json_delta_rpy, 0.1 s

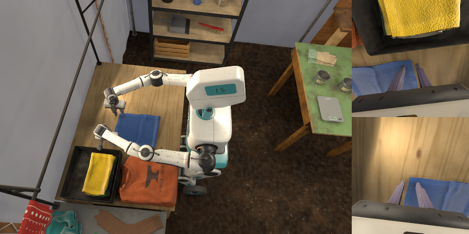R 604 -155 827, -7 1 -100, -100 2 7, 39. L 610 46 826, -8 -15 -99, 100 -3 -7, 38. Base. Camera 247 587 2304, -2 -46 -89, -100 -6 6

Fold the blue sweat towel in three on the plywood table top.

{"right": {"position": {"x": -0.4, "y": -0.3, "z": -4.1}, "rotation": {"roll": -0.2, "pitch": -0.1, "yaw": 0.0}}, "left": {"position": {"x": 0.2, "y": 0.6, "z": -4.1}}}
